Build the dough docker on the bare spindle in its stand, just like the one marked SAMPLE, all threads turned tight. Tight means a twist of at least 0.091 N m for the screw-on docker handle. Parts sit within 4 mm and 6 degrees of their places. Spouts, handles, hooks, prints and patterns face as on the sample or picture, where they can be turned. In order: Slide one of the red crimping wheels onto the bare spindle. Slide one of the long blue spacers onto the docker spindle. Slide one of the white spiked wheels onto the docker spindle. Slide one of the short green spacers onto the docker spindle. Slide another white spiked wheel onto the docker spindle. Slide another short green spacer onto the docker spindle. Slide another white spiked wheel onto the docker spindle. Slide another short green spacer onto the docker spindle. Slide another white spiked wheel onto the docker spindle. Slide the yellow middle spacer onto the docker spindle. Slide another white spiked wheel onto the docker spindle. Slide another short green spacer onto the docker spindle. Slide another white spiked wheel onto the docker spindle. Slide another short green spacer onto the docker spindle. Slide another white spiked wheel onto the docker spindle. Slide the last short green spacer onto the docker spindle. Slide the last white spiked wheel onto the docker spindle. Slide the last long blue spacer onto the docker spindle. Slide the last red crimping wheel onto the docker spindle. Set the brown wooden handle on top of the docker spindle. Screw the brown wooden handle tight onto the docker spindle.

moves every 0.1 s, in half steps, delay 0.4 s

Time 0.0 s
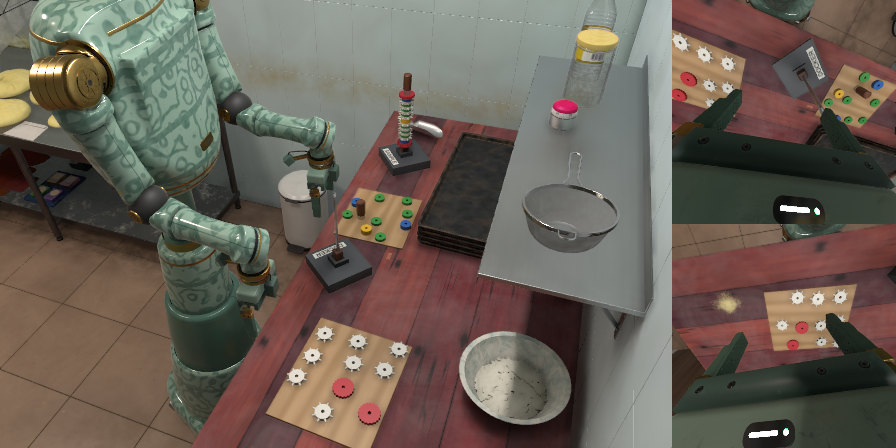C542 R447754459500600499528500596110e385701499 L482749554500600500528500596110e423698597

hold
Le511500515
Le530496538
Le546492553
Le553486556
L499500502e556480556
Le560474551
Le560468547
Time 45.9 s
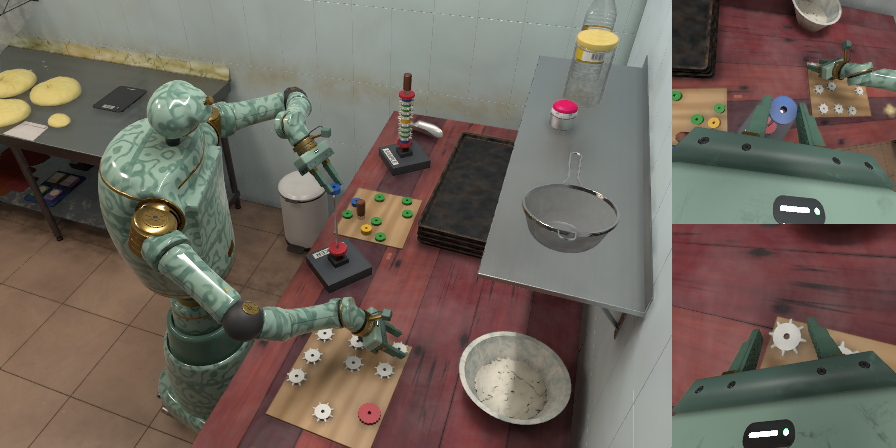C542 R530824485571571502503500400063e436751453 L490749569555569454440495420034e457732664

L499512502
R499500502 L499512502
L499510502
L499510502
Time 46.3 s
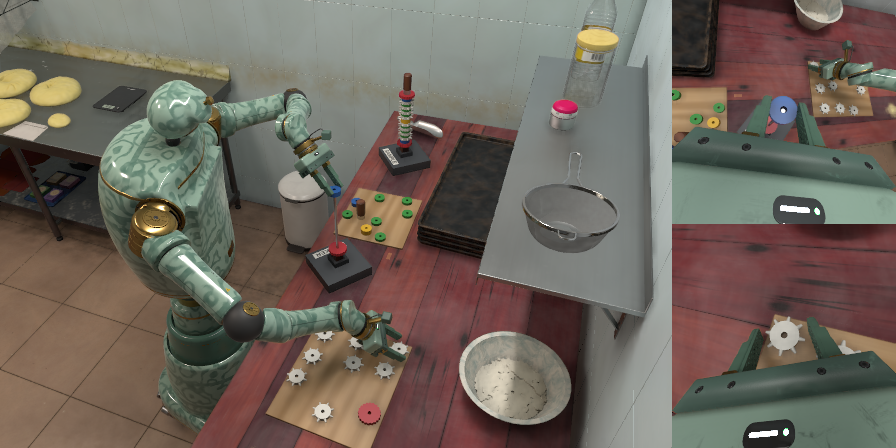C542 R530827484571570502503500400063e436752454 L490751570555569454440495420034e457733664

L500510500
hold
hold
hold
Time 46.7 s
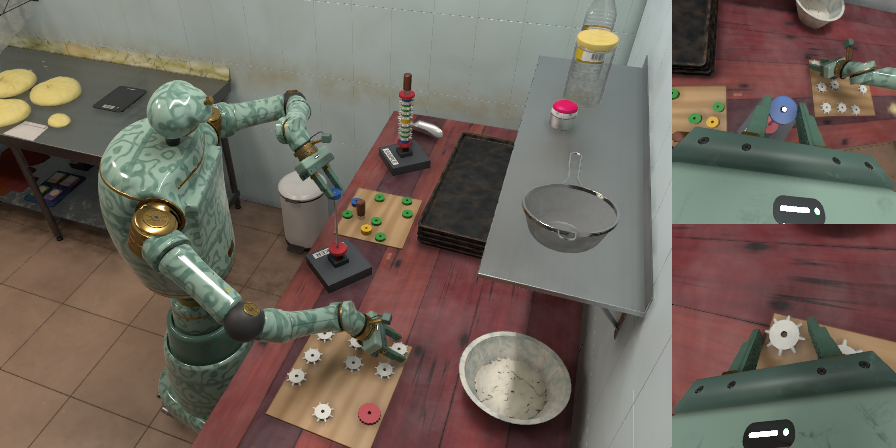C542 R530827484571570502503500400063e436752454 L490754570555569454440495420034e456735665

R500498500500502500471 L497512498504500498500
L497530498507500497500
L497552498508500498500
L497568498506500499500
L497584498
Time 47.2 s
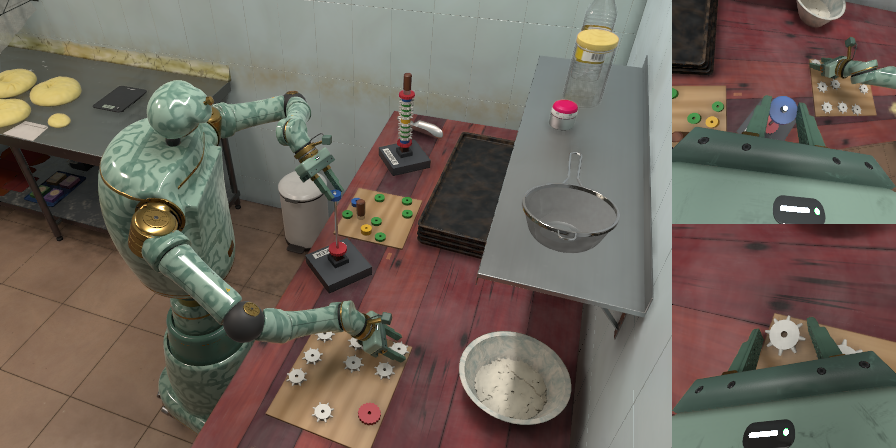C542 R530827484571570502503500400063e436752454 L491755570555569454440495420034e456736665

L497592501501500498500
L497598501
L497596501
L497590501
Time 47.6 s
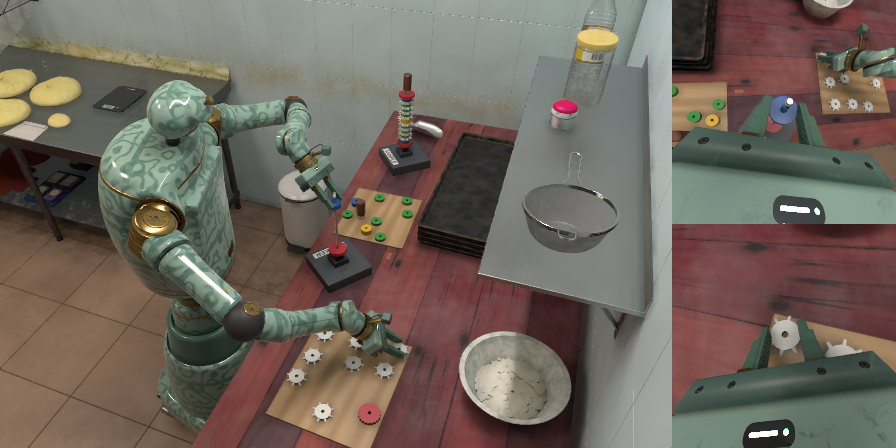C542 R530827484571571502502500400038e436752454 L490767569556571457440499420034e455744663

L497582501
L497568501
L497550501
L497530501
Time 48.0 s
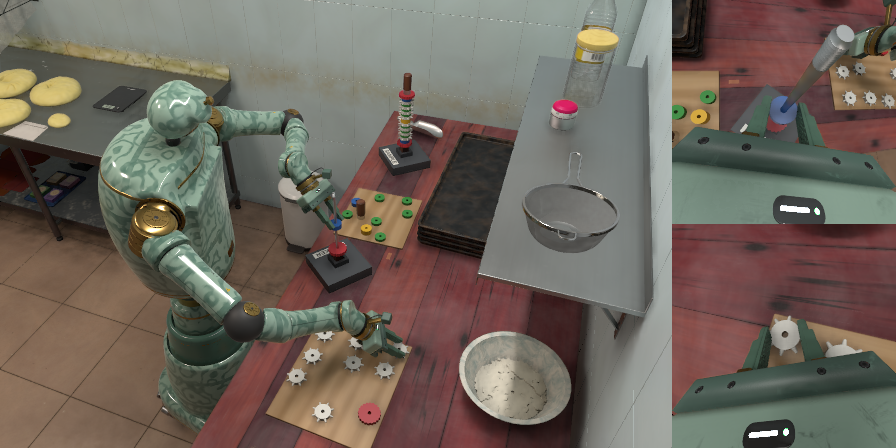C542 R530827484571571502502500400038e436752454 L490785569556571458440500420034e452753664

L497518501
hold
hold
hold
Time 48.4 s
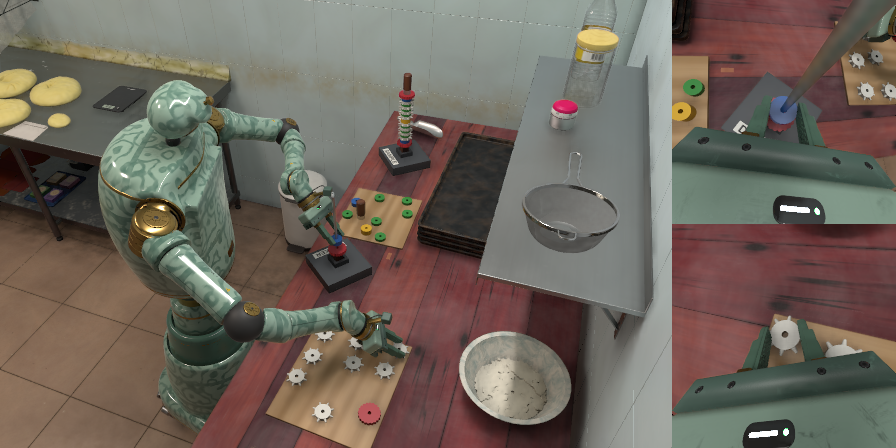C542 R530827484571571502502500400038e436752454 L490799569557571457440500420034e448761664

L500502500
L500506500
L500510500
L499510502
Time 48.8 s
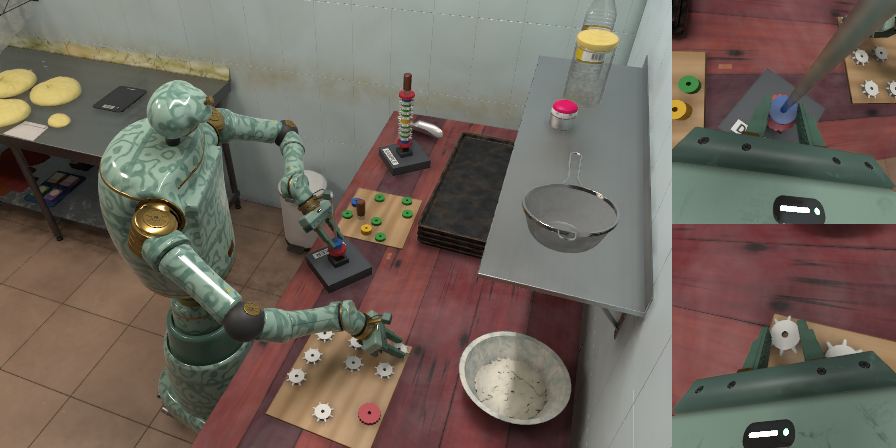C542 R530827484571571502502500400038e436752454 L490802569557571458440500420034e447762664

L497512501
L499512502
L497512501
L497498501
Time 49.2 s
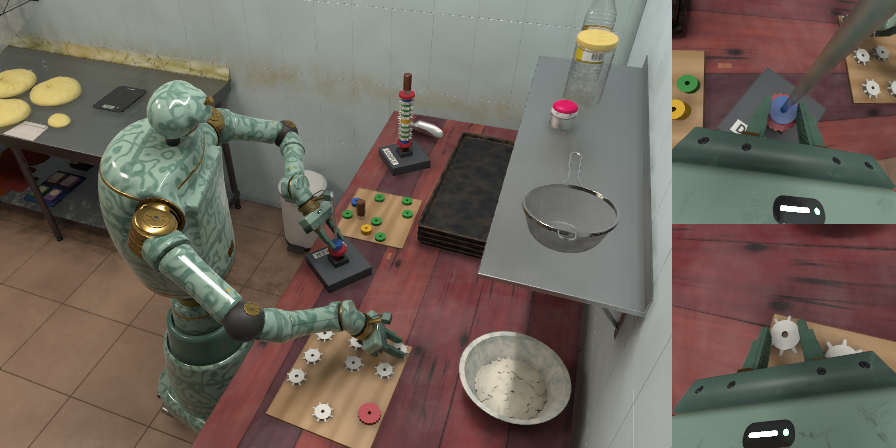C542 R530827484571571502502500400038e436752454 L490803569557571458440500420034e447762664

hold
hold
hold
hold
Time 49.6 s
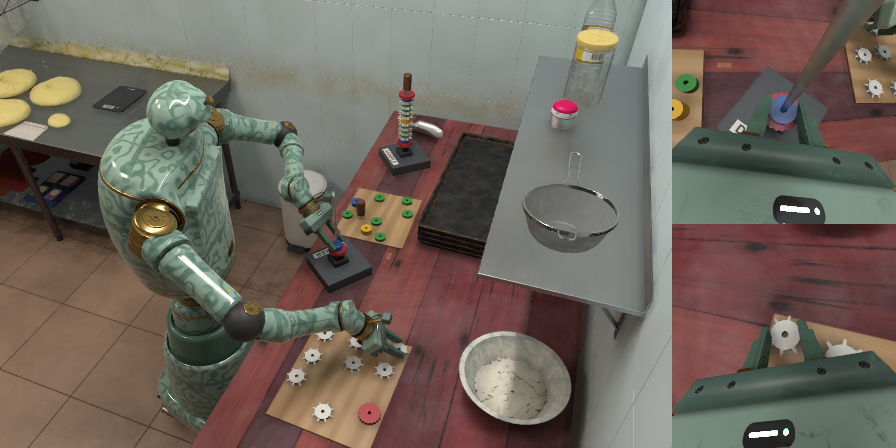C542 R530827484571571502502500400038e436752454 L490804569558570457440501420034e446763664

hold
L498500499500500500512
hold
hold
L499498502
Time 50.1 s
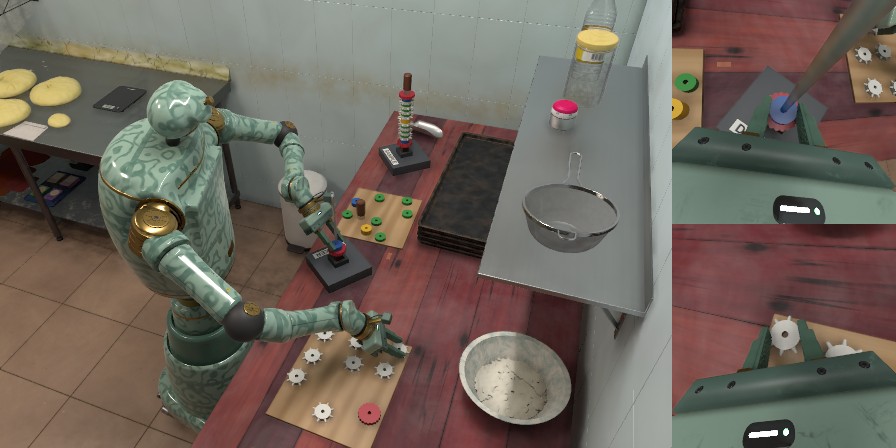C542 R530827484571571502502500400038e436752454 L490804569557571458440500420034e446763664

hold
hold
hold
hold
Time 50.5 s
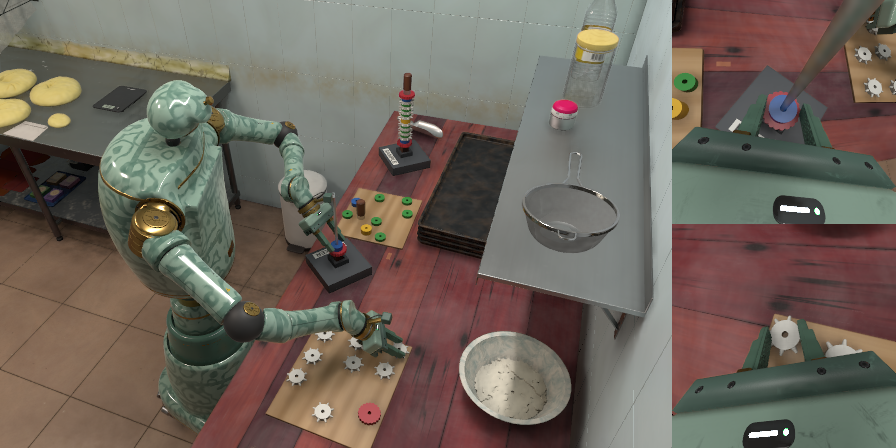C542 R530827484571571502502500400038e436752454 L490805569557571458440500420046e446763663

L500500500
R499490502 L496496502
R499474502 L489486509
R495452507 L482476522500498500500
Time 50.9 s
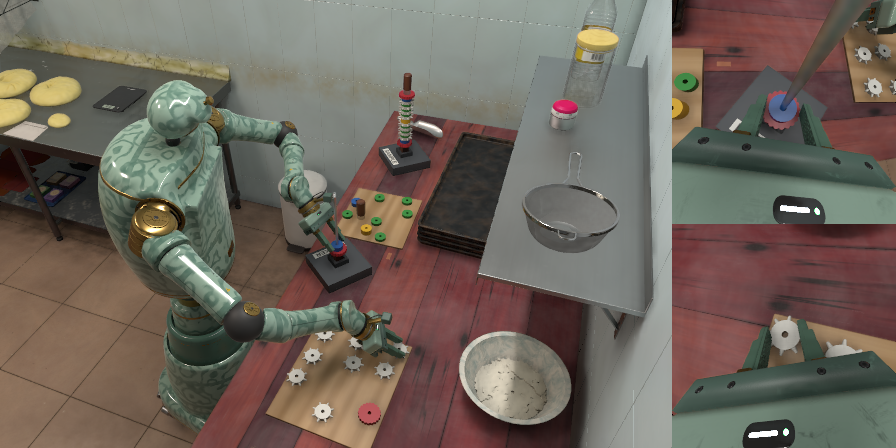C542 R530827484571571502502500400038e436752454 L490804569557571458440500420046e446763664

R489430512 L475470539500494500500
R482414526 L481476555500488500500
R473408539501498498500 L500492570500484500500
R465410554503498499500 L528508573500480500500
R461416560503498499500 L553516561500480500500
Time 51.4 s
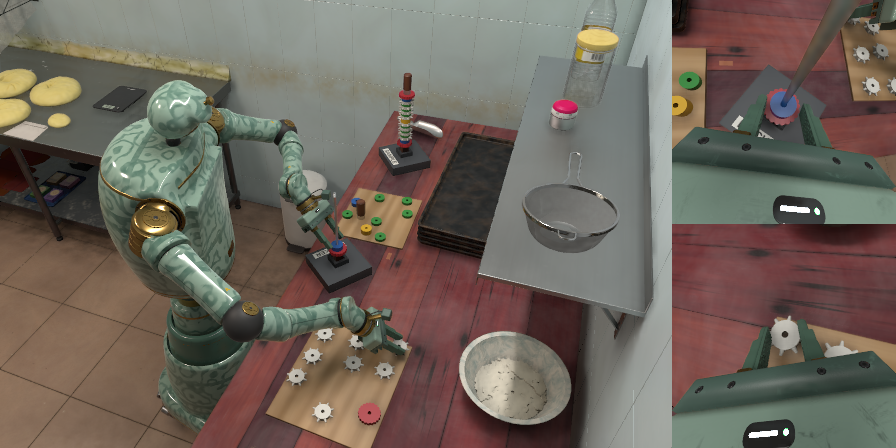C542 R530820485571571502502500400038e436748451 L488801572557571458441500420046e444761668

R456422564 L569520548500480500500
R455426569503498499500 L575522540500480500500
R454426570 L577522533500482500500
R453426572503496499500 L576520531500482500500
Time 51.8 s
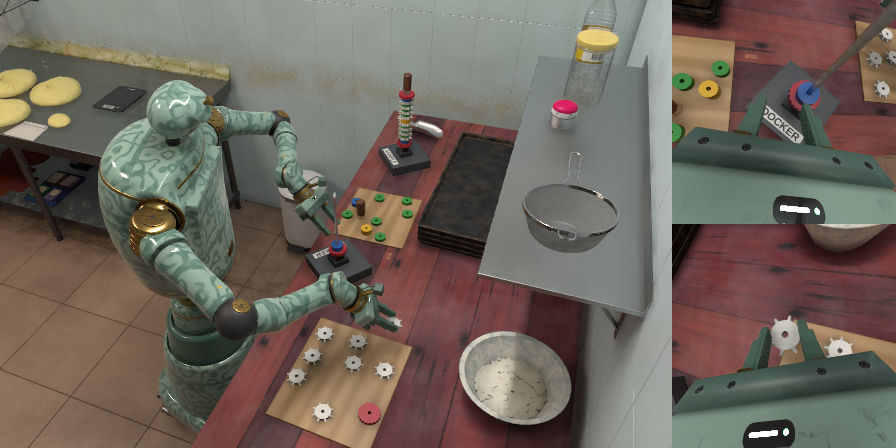C542 R525804493571570503503501400038e434742447 L488800584561570464449500414046e440758675

R453426572 L577520529500482500500
R453426572503498499500 L577524529501482498500
R453426572503498499500e528456529 L573530528501484498500
R453426572 L562542523500486500500
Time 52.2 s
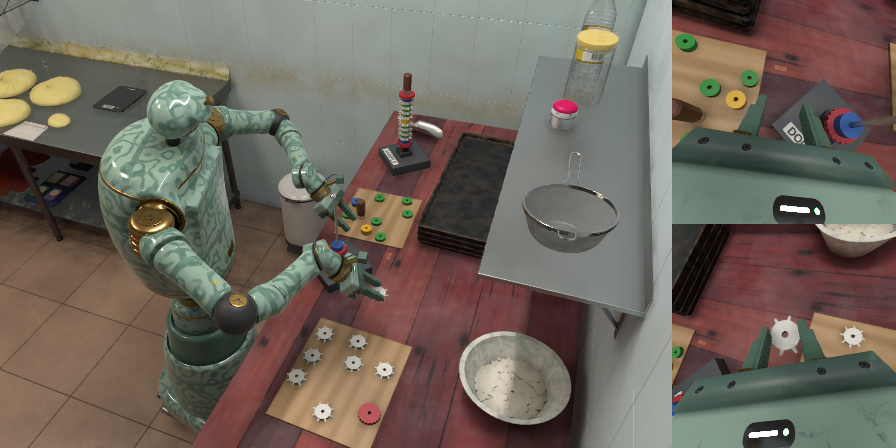C542 R515787508572570505504502400038e436735448 L506805594566571473463499407046e441757674

R452428574503498499500 L546548517500490500500
R452432576503498499500 L526552511
R454434577503496499500 L514544505501498498500
R453436582 L504530501
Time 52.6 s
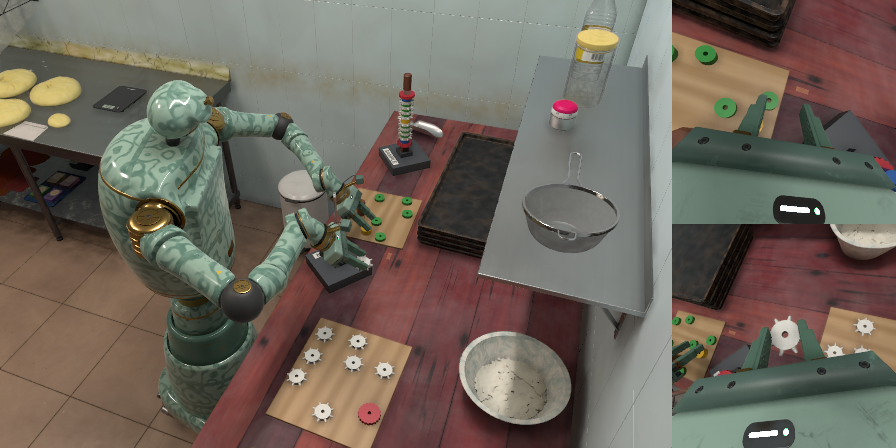C542 R506773521572569507506504400038e440729451 L520810599568571481473500404046e444759670

R455442586503498499500 L500518500
R460448589503498499500
R469458590
R482474590
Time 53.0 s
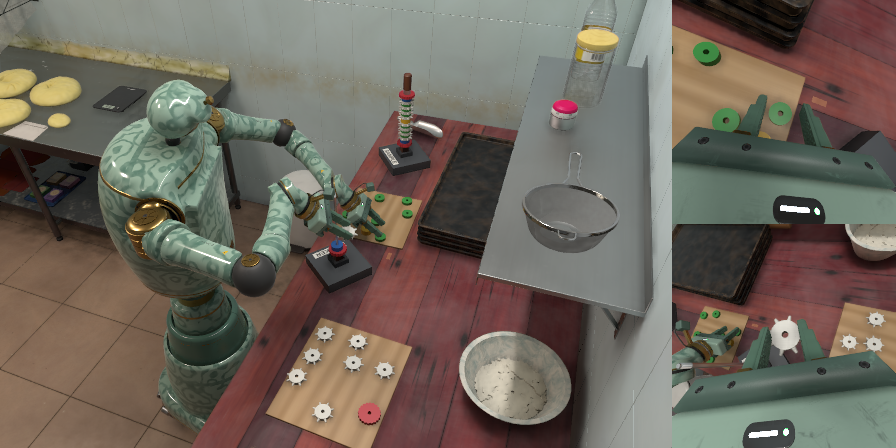C542 R496757539572568510508506401038e448716464 L527820602569571484478500402046e445763665

R497490578503498499500
R510500560
R513508538
R507512517
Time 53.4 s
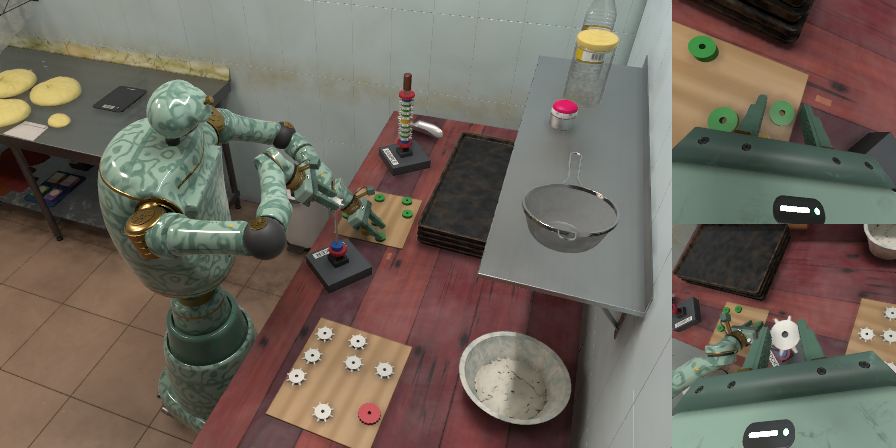C542 R489748555572568511509507401038e453707477 L527822602569571485478500402046e445764664

R499512504
R498506499
hold
hold
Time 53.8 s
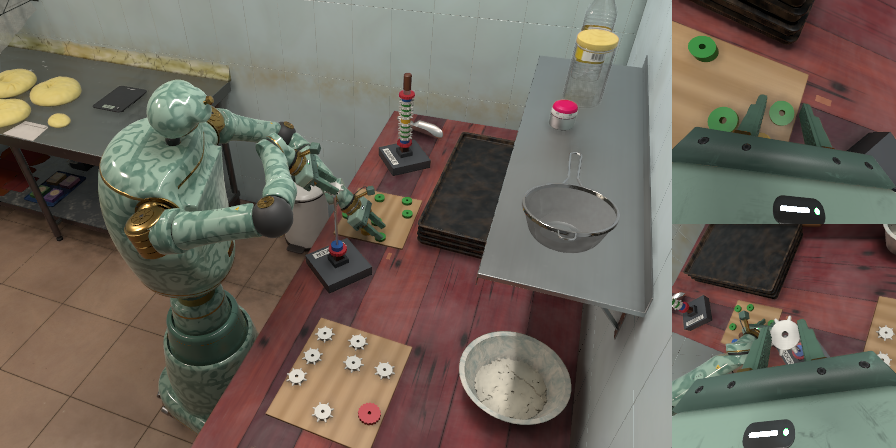C542 R491748568572568512510508401038e455706490 L527822602569571485478500402046e445764664

hold
R498500499
R498504499 L497504501
R498510499 L497508501
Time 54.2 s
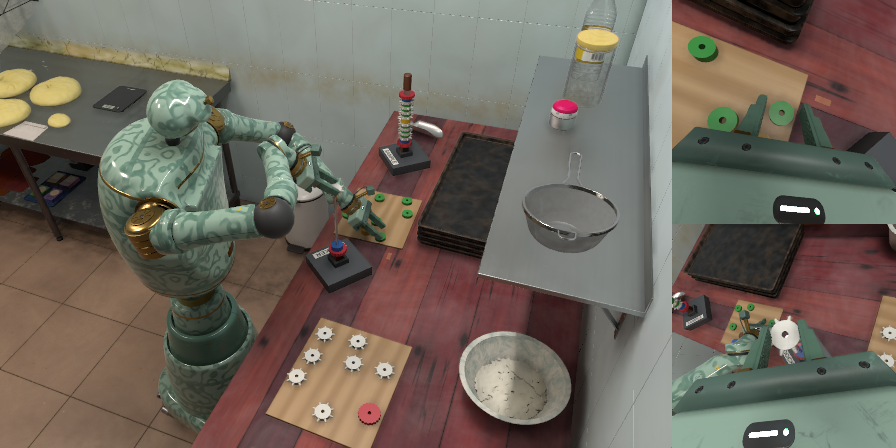C542 R491750568572568513510508401038e456708490 L527822602569570484478500402046e445764664

R498512499 L498510499
R498510499 L500510500
R498510499 L498512499
R497510498 L498510499
R497512498
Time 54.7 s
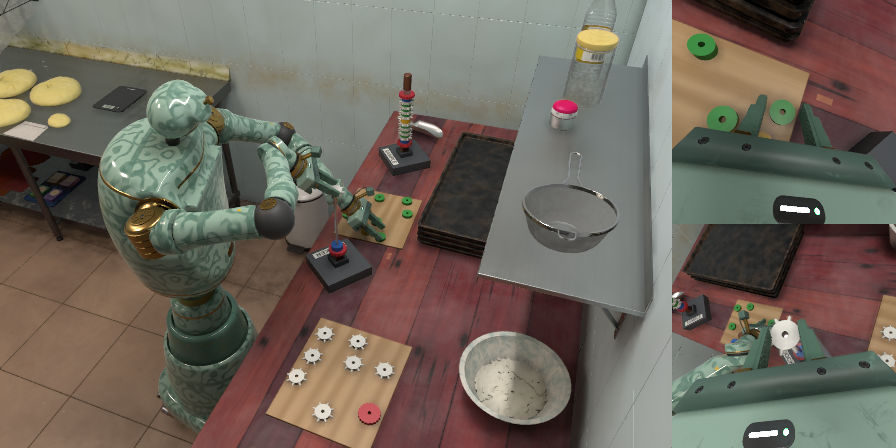C542 R491751568572568513510508401038e456709490 L527823602569570485478500402046e445764664

R498512496 L499500502
R498510499
R500508500
R500506500
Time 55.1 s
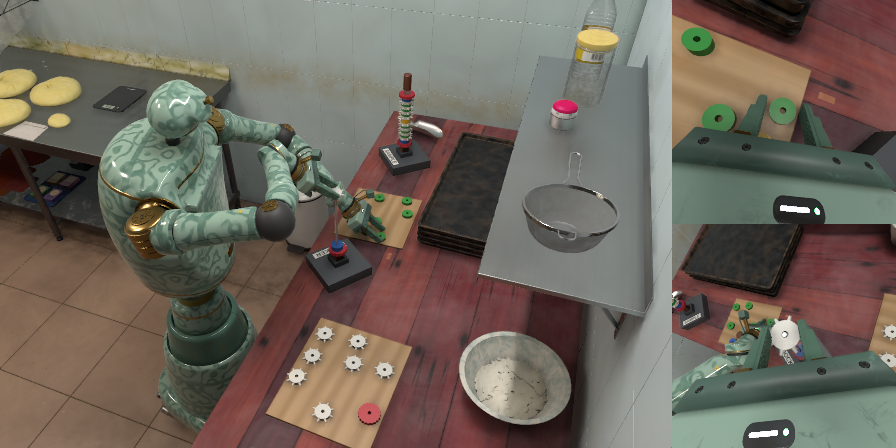C542 R490753568572568513510508401038e456710490 L527825602569570484478500402046e445765663

hold
hold
hold
R499510502494500501500 L500498500500498500484
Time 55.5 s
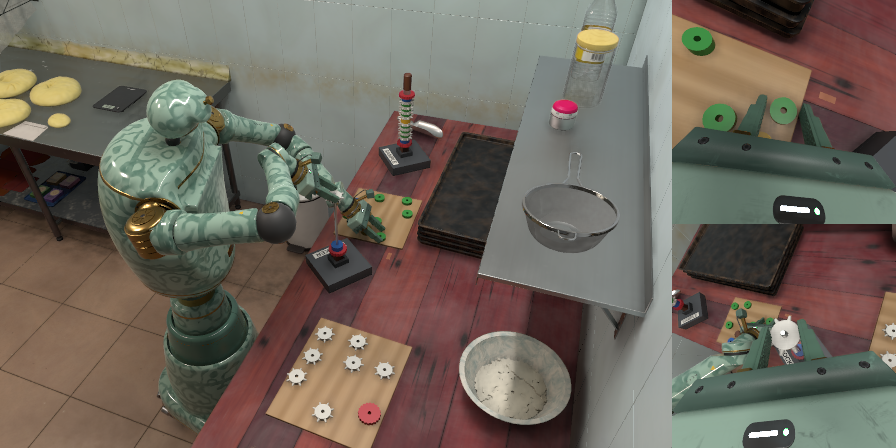C542 R491756568572568513510508401038e456711490 L527825602569570484478500402046e445765663

R499524504491500503500
R499546504488500504500
R501564503491500503500
R499582502494500501500
R499592502
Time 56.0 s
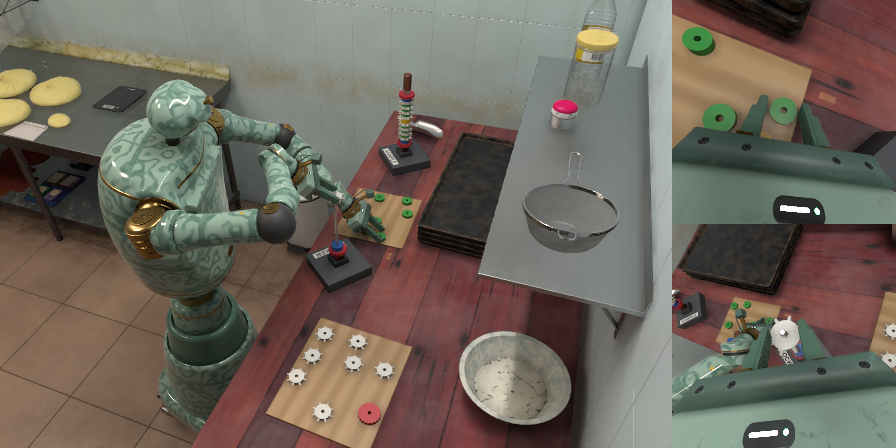C542 R491757568572568512510507401038e457711490 L527825602569570485479500402033e445765663

R499596502
R497596501
R498590499
R498582499
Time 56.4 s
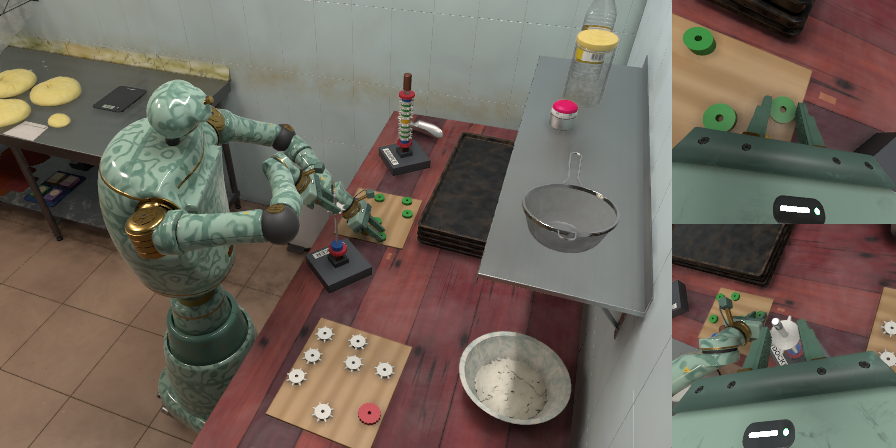C542 R491769568571570507510500400038e458717495 L527825602569571485479500402033e445765663

R497566501
R497550501
R500532500
R498518499
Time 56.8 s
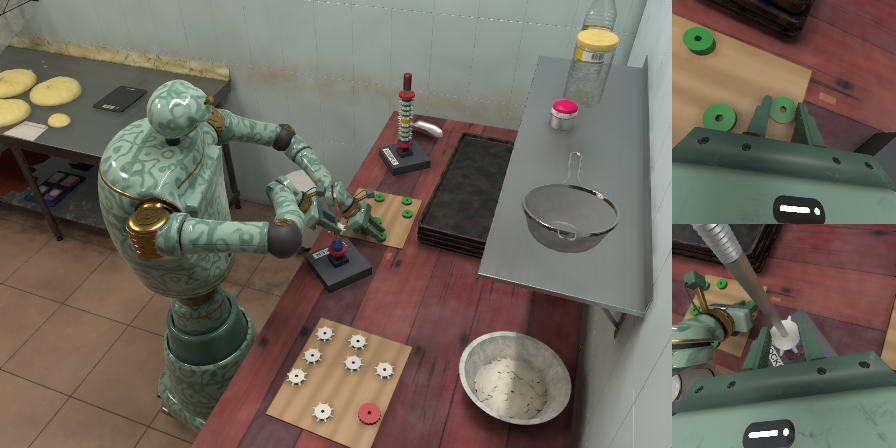C542 R491791568571570507510500400038e458733497 L527825602569571485479500402033e445765663

R498506499
R500502500500500500525
hold
hold
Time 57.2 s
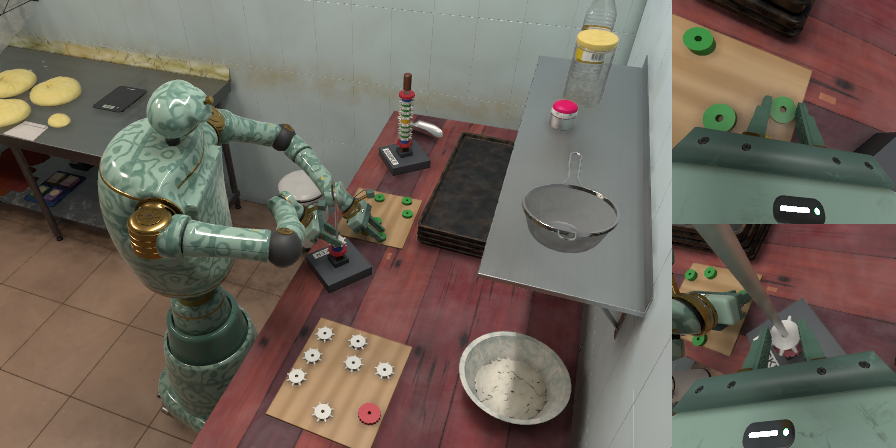C542 R491801569571570507510500400038e457738498 L527825602569571485479500402033e445765663

hold
hold
hold
R488488496 L498482499
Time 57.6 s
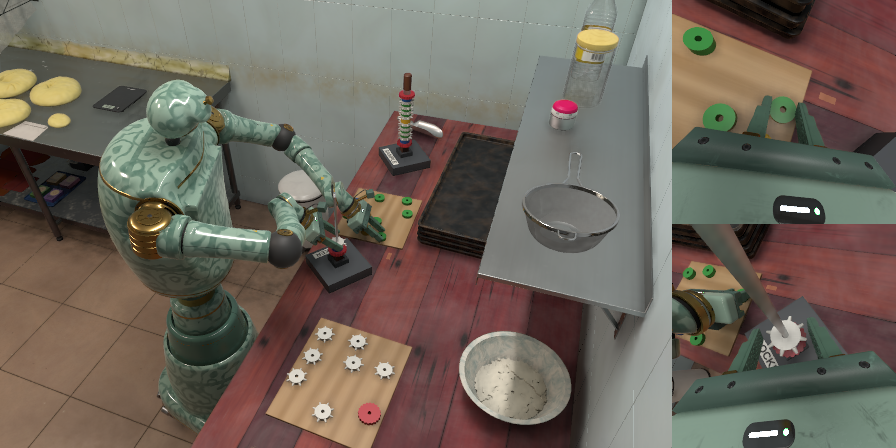C542 R491802569571570507510500400063e457739498 L527825602569571485479500402033e445765663

R477478491 L497460498
R465470476 L492432490500502500500
R460472460500498500500 L486414481
R460484438 L479402474499504502500
R466498423500498500500 L472398463497506501500
R476508415500498500500 L464398458497508501500
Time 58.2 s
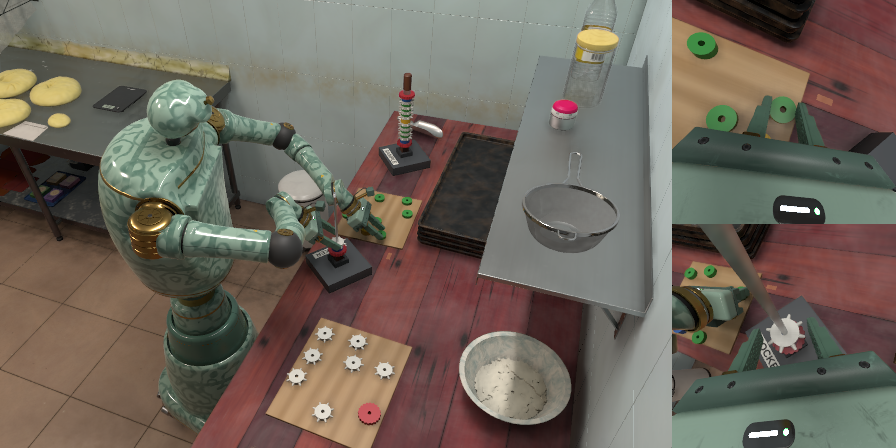C542 R489800568571570507510500400063e457738497 L527822602569571485479500402033e445764664

R485514412 L459402454497510501500
R493518412 L456402458497512501500
R498518411 L453398465497514501500
R500520412 L452396474497518501500
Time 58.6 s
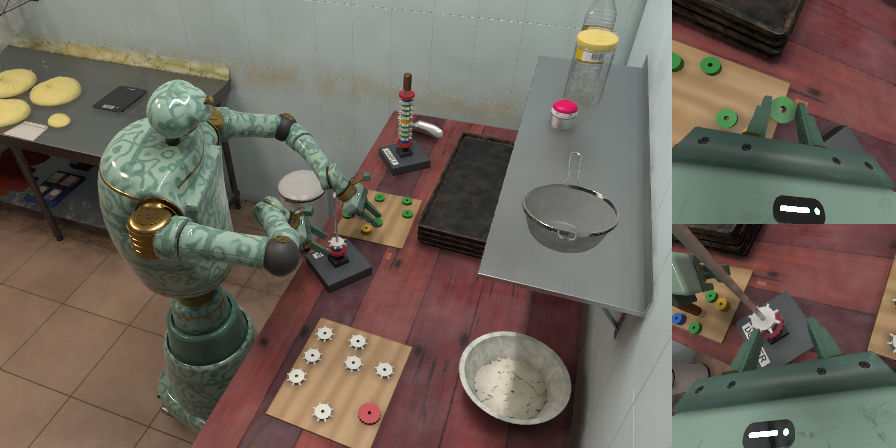C542 R481796557571570508511500401063e456735486 L523803597569571482476499403033e447757668

R500518412 L451396483496520499500
R501520413500498500500 L450396485496522499500
R501520413 L445396484496522502500
R501522413 L443400477496524502500
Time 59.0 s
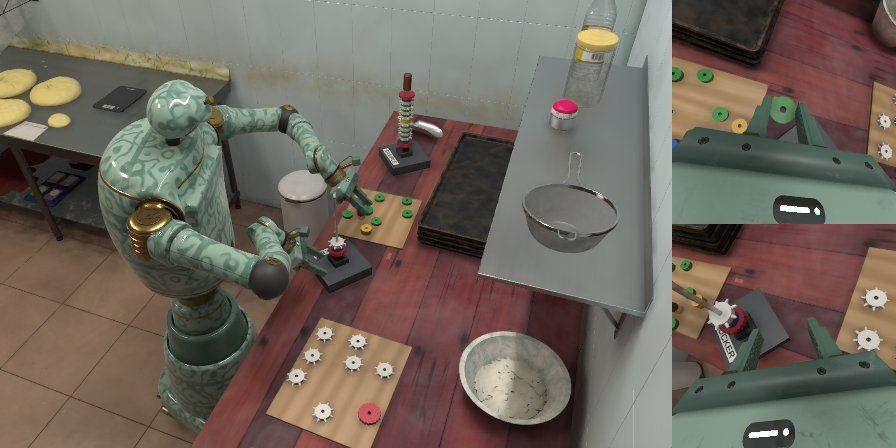C542 R479800538570570509512500401063e450735468 L514782588567570475468497405033e449749669

R500524415e428510428 L438408470496524502500
R500534422e429524441 L444430454497520501500
R501546432e437532457 L454452439497516501500
R503550453e462530478 L472480439497510501500
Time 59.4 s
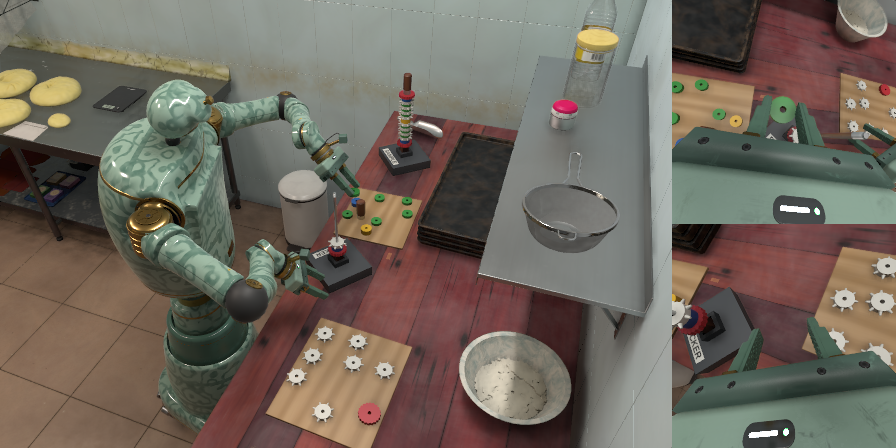C542 R479805518570570510513501401063e436733447 L501759585562569463453495412033e450736673

R501548474e483526493 L488500450
R498536492e498520503 L497510473500502500500
R498524499e501514506 L500512490
hold
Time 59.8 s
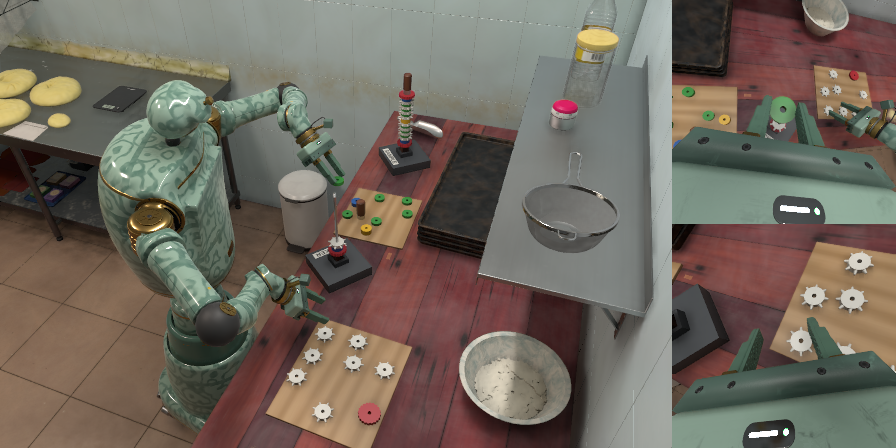C542 R479813503570570509513501401063e424738438 L491746575556569453441493419033e455730668

R499502502
R500500500
hold
hold
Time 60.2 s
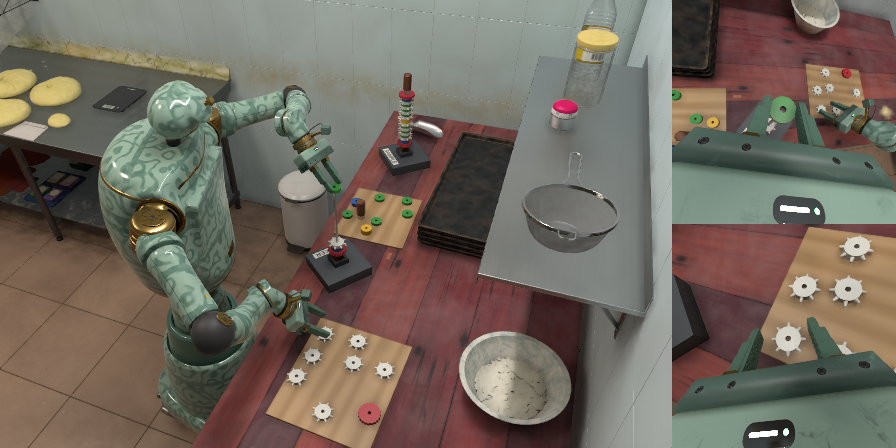C542 R479819501570570509513501401063e423741438 L490748570555569453440493420033e457731665

hold
R500500500498496499500 L497500501
R500506500497492501500 L498504499
R498510499499488502500 L498506499
R497512501500486500500e488502492 L498506499
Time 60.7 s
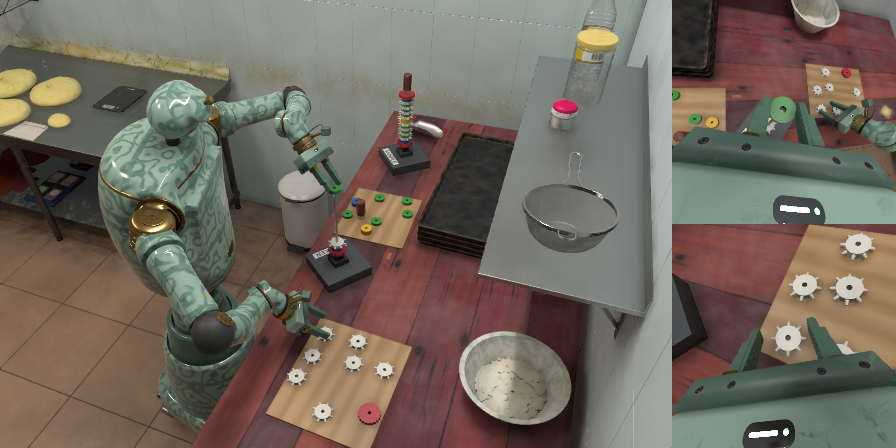C542 R479820501570570509513501401063e423742438 L490748570555569452440493420033e457731665

R499510502500486500500e486508493 L498504499
R500510500500486500500e486508493 L499504502
R500510500500486500500 L499504502
R499512502500486500500 L499506502
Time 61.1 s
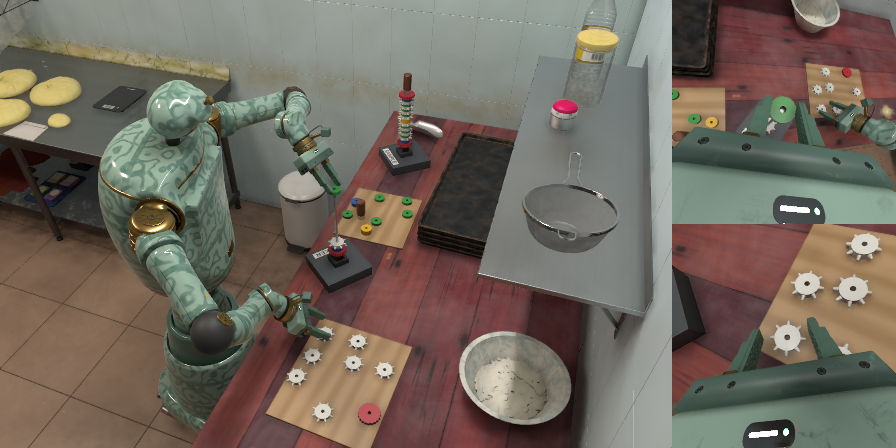C542 R479821501569571513519500402063e423741438 L490749569555569452440493420033e457732665

R500512500500490500500 L500506500
R498512499 L501508503
R497510501 L501510503
R499510502 L498512503
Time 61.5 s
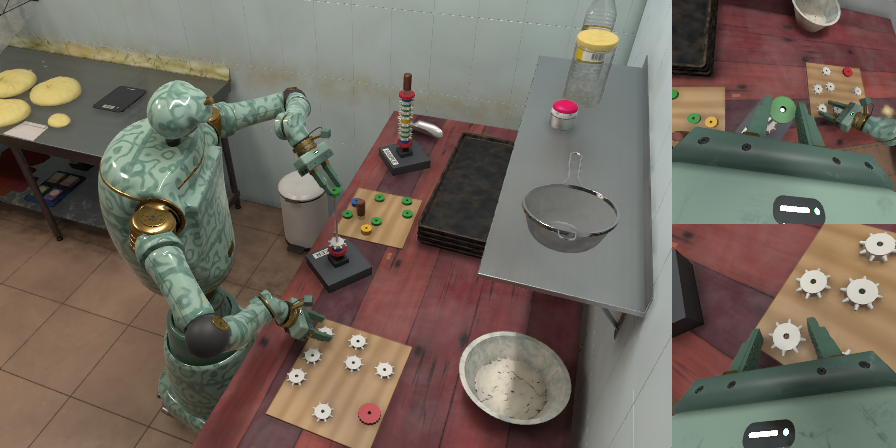C542 R479824501568571520529500404063e420742437 L490750569555569452440493420033e457733665

R500508500 L499510502
R500504500 L499510502
L500510500
hold
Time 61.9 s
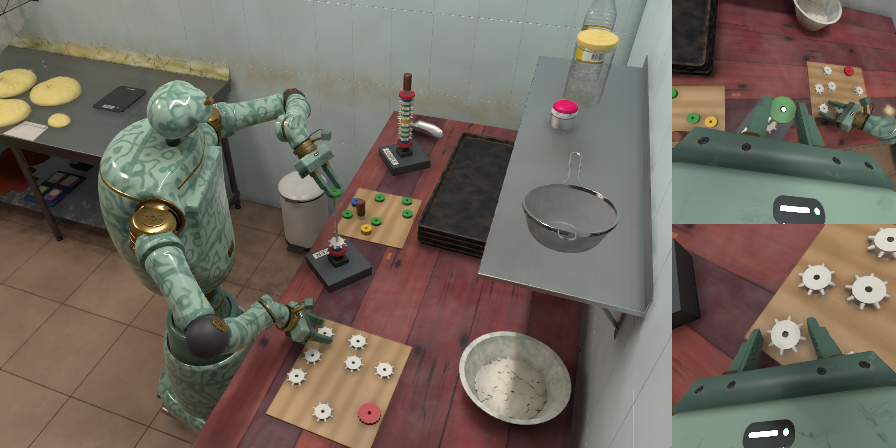C542 R479826501567571522532500405063e420743437 L490752570555569452440493420033e456734666

L500502500
hold
hold
R500500500500500500472 L498512499504500498500
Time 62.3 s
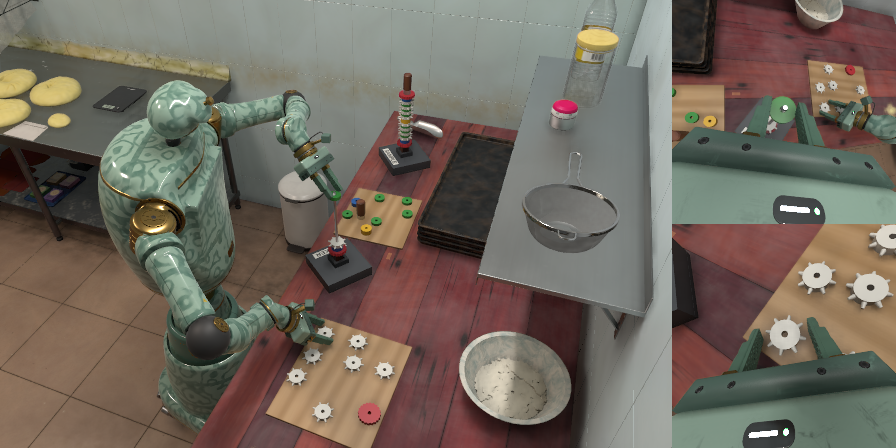C542 R479827501567571522532500405063e420744437 L490754570555569452440493420033e456736666

L497530498509500497500
L495556497511500498500
L497578498508500498500
L498600499
R499498502500500500496 L497610501501500498500
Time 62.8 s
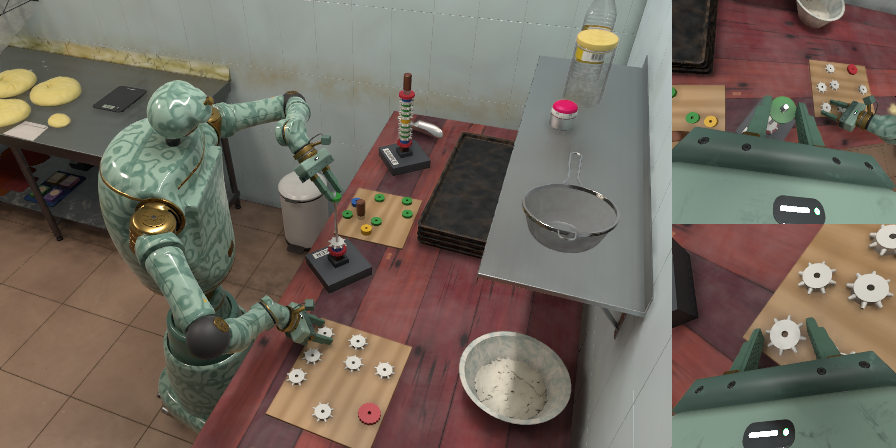C542 R479827501567571522532500405044e421744437 L490756570556569454440495420033e456736665

L497610501
L496600502
L496582502
L497564501
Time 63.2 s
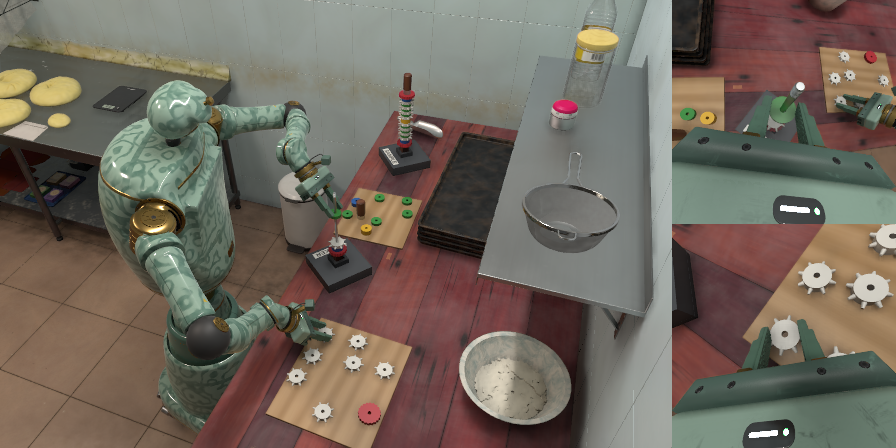C542 R479827501567571522532500405038e421744437 L490777569556571457440499420033e454748664

L498540499
L497522501
hold
L499502502500502500513
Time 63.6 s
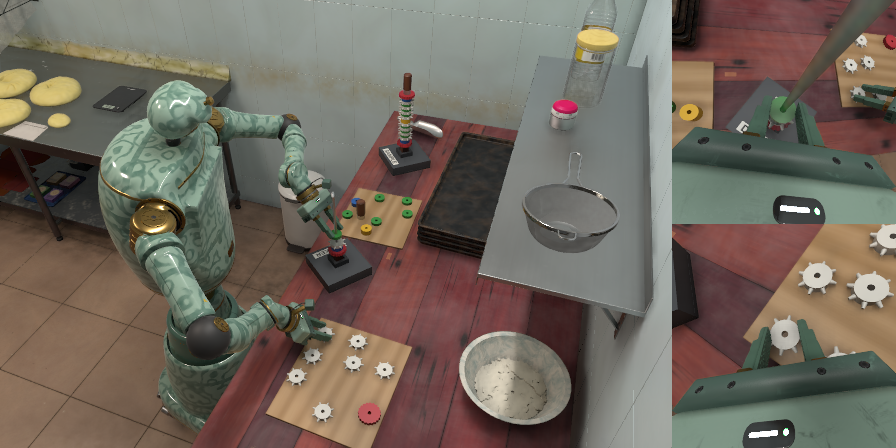C542 R479827501567571522532500405038e421744437 L490793569557570458440500420033e450757664

hold
hold
hold
hold
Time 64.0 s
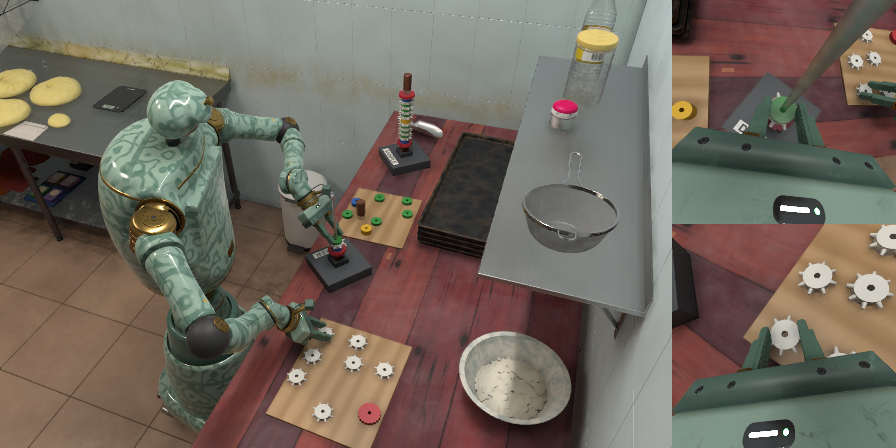C542 R479827501567571522532500405038e421744437 L490798569557570457440500420033e448760664

hold
L500498500
hold
R501500498
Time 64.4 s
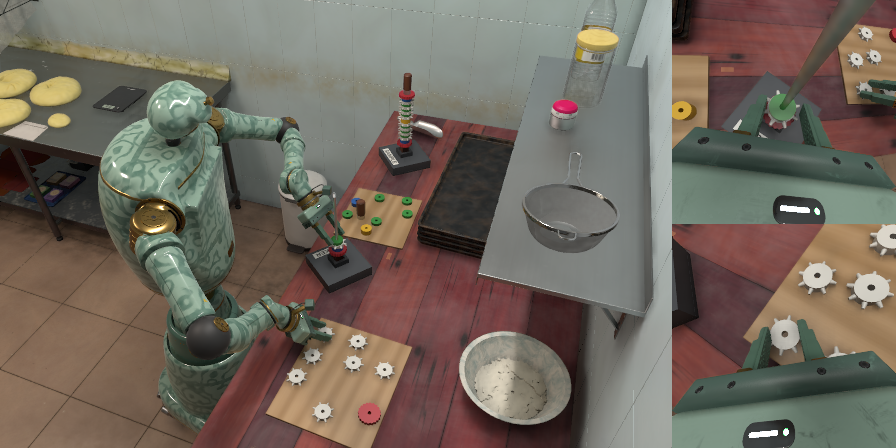C542 R479827501567571522532500405038e421744437 L490798569556570457440500420046e448759665

hold
hold
hold
R499480502 L490488508
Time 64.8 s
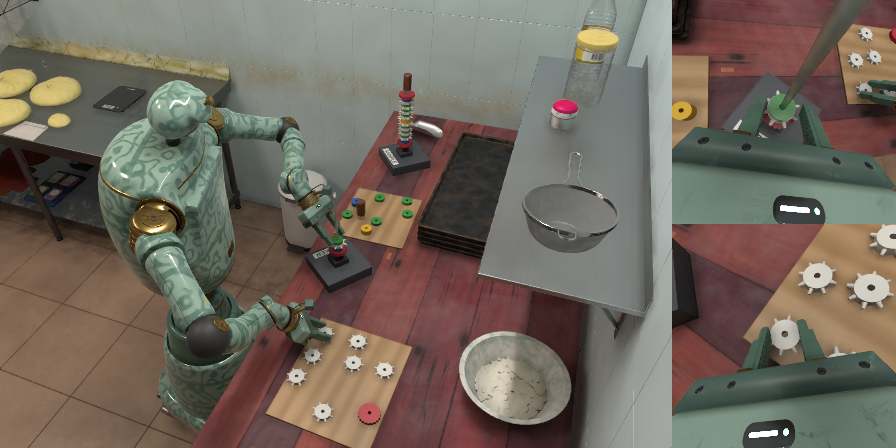C542 R479827501567571522532500405038e421744437 L490798569556570457440500420046e448759665

R501458503 L482478519500498500500
R503432509 L478476546500494500500
R506416519501502498500 L483486566500492500500
R512404535503504499500 L508504581502490501500
R517400549503506499500 L535518583502488501500
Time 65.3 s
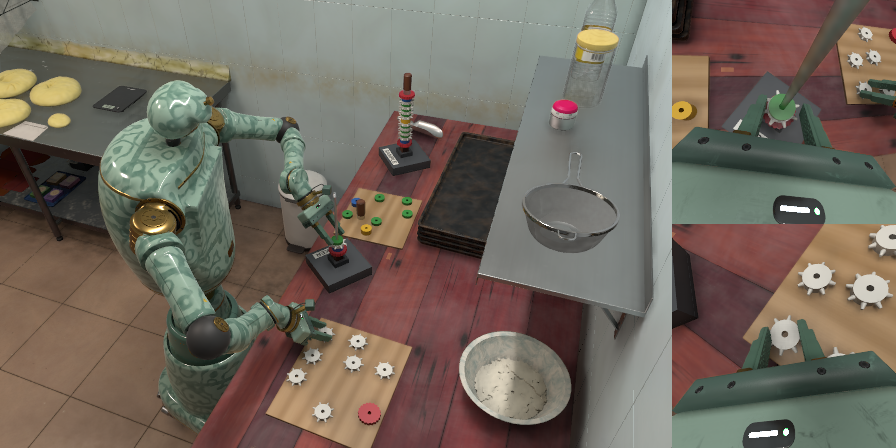C542 R479825501567571522532500405038e420741436 L489796570557570457440500420046e447758666

R522404559502506501500 L559524577500486500500
R523408565502506501500e558450540 L573522570500486500500
R521408568503506499500e559444545 L579518565500486500500
R518408569503508499500 L582518561500486500500
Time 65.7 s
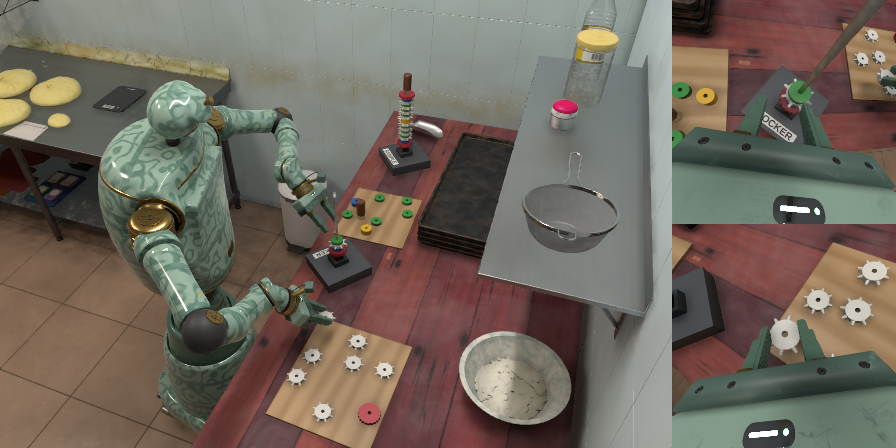C542 R481810505568570522530501405038e421735435 L487794582559571460444500417046e441755675

R514408568503508499500 L581518559500486500500
R509408567503508499500 L582518557500486500500
R504408568503508499500 L583518555501486498500
R501408569501508498500 L585518554501488498500
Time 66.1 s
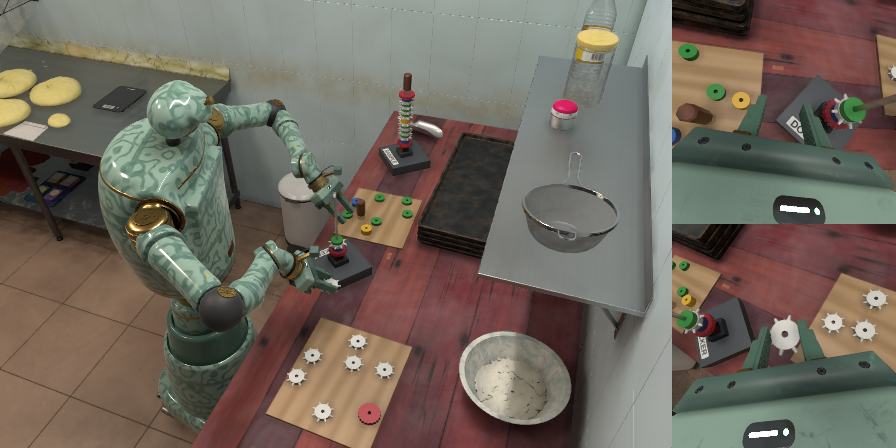C542 R485790518568570520526502404038e431724442 L501799597562571466452500412046e437751681

R496410573503508499500 L585518554501488498500
R491416576503508499500 L583520555500486500500
R491424584503510499500 L583522555500486500500
R493436590503510499500 L583526552500486500500
